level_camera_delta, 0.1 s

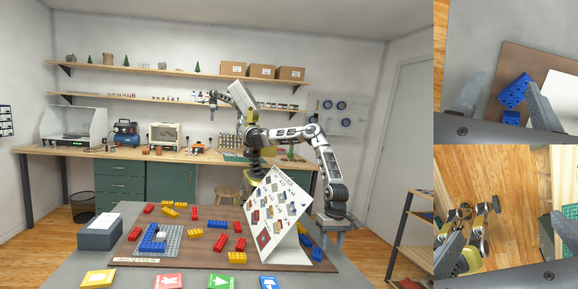R -34 96 1664, 0 100 0, -7 0 100, 110. L 467 479 658, 5 100 -5, -100 5 -7, 52. Base. Camera 1379, 1 18 98, 100 -7 0

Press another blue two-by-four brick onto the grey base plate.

R500500500 L483509560502495503500
